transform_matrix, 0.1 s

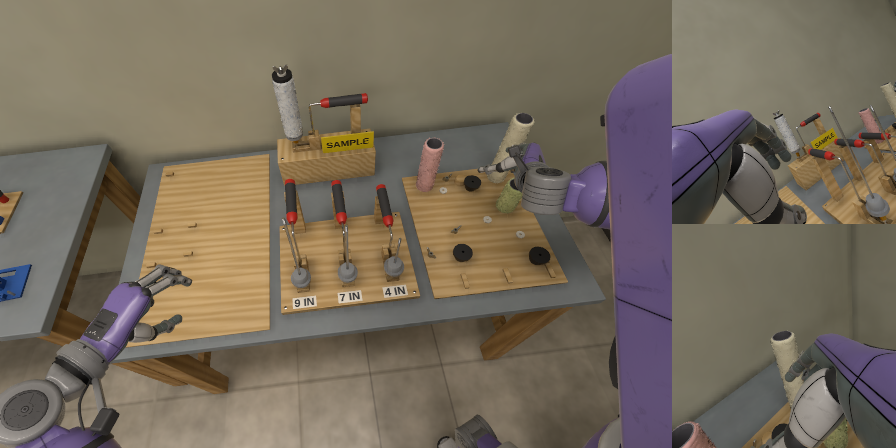R 529 -401 234, 73 2 -69, 8 -100 5, 52, tips 15 1 124, 15 92 126, 6 43 74, -10 41 66. L 550 335 312, 27 -53 -81, -58 58 -57, 51, tips 15 -14 124, 24 -80 125, 6 -79 125, -10 -40 66. Base. Camera 212 189 861, 49 -24 -84, -51 -86 -6
right matrix: 0.684 0.079 0.726 0.529 0.093 -0.995 0.021 -0.401 0.724 0.053 -0.688 0.234; gripper: 0.052; thumb: 0.015 0.001 0.124; index: 0.015 0.092 0.126; middle: 0.006 0.043 0.074; ring: -0.010 0.041 0.066
left matrix: -0.771 -0.576 0.272 0.550 -0.620 0.581 -0.526 0.335 0.145 -0.574 -0.806 0.312; gripper: 0.051; thumb: 0.015 -0.014 0.124; index: 0.024 -0.080 0.125; middle: 0.006 -0.079 0.125; ring: -0.010 -0.040 0.066
base: 0.000 0.000 0.000

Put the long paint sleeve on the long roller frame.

right matrix: 0.629 -0.090 0.773 0.535 -0.030 -0.995 -0.091 -0.465 0.777 0.034 -0.628 0.240; middle: 0.006 0.044 0.074; ring: -0.010 0.040 0.066
left matrix: -0.771 -0.576 0.272 0.550 -0.620 0.582 -0.526 0.334 0.145 -0.574 -0.806 0.312
